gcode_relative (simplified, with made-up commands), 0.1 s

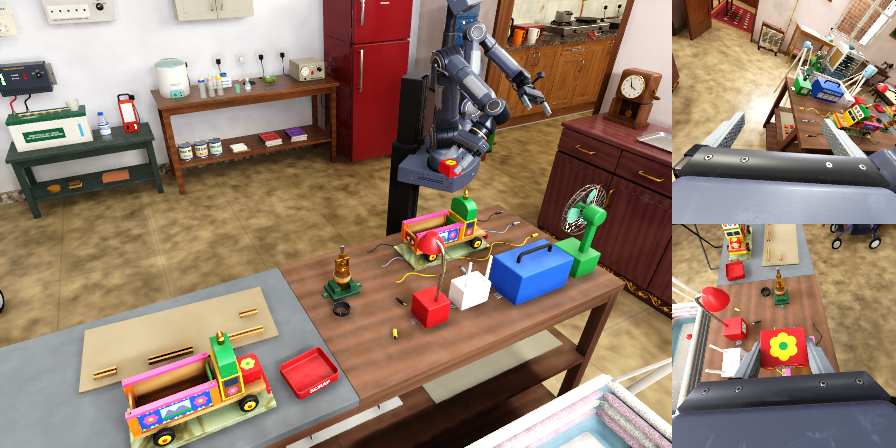R 190 -627 378, -43 -55 -71, -79 61 0, 58. L 369 192 358, 54 -74 -40, -68 -66 31, 110. Base. Camera 483 -1989 995, -40 75 -53, 89 46 0

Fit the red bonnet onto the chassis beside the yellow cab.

T1 G91 G1 X16.5 Y17.2 Z-5.1 A0.0 B0.0 C0.0 S47.7
